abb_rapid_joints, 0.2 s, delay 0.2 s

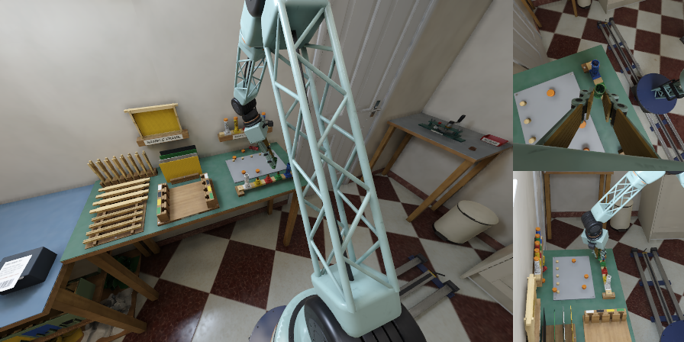R joints 4 39 102 -28 54 137, 726 -177 133, -22 -37 -90, -86 51 0, 23. Torso joints 161. Camera 58 180 710, 70 -28 -66, -37 -93 0
MoveAbsJ [3.9,39.0,102.4,-28.2,54.2,136.8], vmax, fine, tool0;
g_MoveTo 22.8;
Set_torso [160.5];

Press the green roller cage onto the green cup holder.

MoveAbsJ [3.6,39.9,105.3,-33.4,54.3,140.8], vmax, fine, tool0;
g_MoveTo 13.0;
